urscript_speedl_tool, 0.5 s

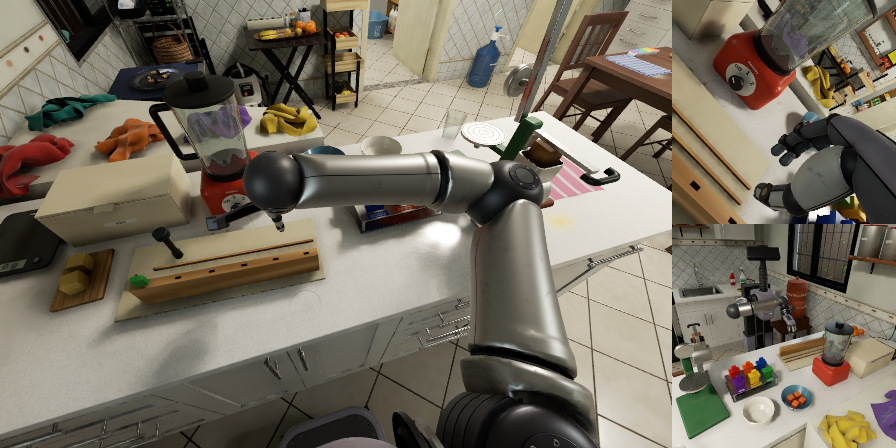R -109 385 332, 0 100 2, -25 -2 97, 28, tips 12 19 105, 20 60 105, 5 59 105, -8 34 55. Base. Head -16 50. Camera 564, 0 77 64, 100 0 0

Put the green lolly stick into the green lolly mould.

speedl(in_tool([0.234, -0.056, 0.011, 0.02, 0.00, 0.02]), a=5)
rq_move(165)
set_thumb([0.000, 0.000, 0.000])
set_index([0.000, 0.000, 0.000])
set_middle([0.000, 0.000, 0.000])
set_ring([0.000, 0.000, 0.000])
set_base([0.000, 0.000, 0.000])
set_head([0.00, 0.00])
